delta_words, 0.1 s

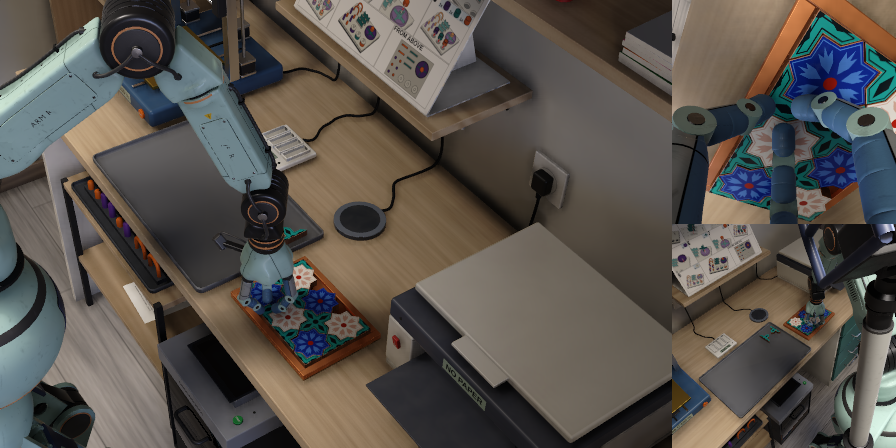R -85 1333 1217, 0 100 1, 81 0 59, 14, tips 0 -16 146, 13 7 146, -13 7 146. Base. Camera 1372, 2 68 73, 100 -3 0

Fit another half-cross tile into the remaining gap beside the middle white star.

R up 5 tipaway 0 open 7t500498500i503502500m496502500 B500500500
